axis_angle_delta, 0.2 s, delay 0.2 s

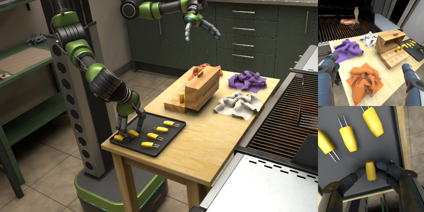R 538 -396 21, 0 0 -100, -21 -98 0, 24, tips 0 -21 145, 12 20 147, -12 20 146. L 546 141 177, 67 -55 -50, -58 -81 12, 126, tips 0 75 145, 12 -74 147, -12 -74 147. Base. Camera 1203 -1117 687, -52 69 -51, 83 54 -11

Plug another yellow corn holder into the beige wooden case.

right position: 0.0 0.0 -0.1; rotation: 0.76 0.65 0.03 0.1; gripper: 1.3; thumb: 0.0 0.5 0.0; index: 0.0 -0.6 0.0; middle: 0.0 -0.6 0.0
left position: 0.0 0.0 0.0; rotation: 0.11 0.99 0.01 0.1
base: 0.0 0.0 0.0
